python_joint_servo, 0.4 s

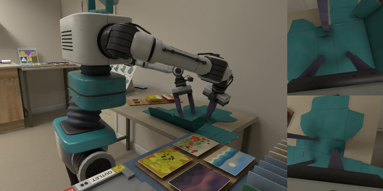R joints 73 26 -84 57 92 -64 19, 618 -140 37, 12 33 -94, 14 -94 -31, 0. L joints 72 7 -89 51 91 -62 -41, 580 -21 18, 5 -34 -94, -99 -15 0, 107. Torso joints 395. Base. Camera -242 -797 415, 53 81 -26, 84 -54 2
right.servo_j([1.266, 0.453, -1.464, 0.986, 1.604, -1.125, 0.340])
right.gripper.move(0.000)
left.servo_j([1.263, 0.125, -1.552, 0.885, 1.581, -1.087, -0.722])
left.gripper.move(0.107)
torso.move(0.395)
base.move(0.000, 0.000, 0.000)

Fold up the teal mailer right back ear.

right.servo_j([1.385, 0.548, -1.494, 1.049, 1.638, -1.261, 0.342])
left.servo_j([1.250, 0.117, -1.560, 0.876, 1.575, -1.078, -0.727])
left.gripper.move(0.108)
torso.move(0.394)
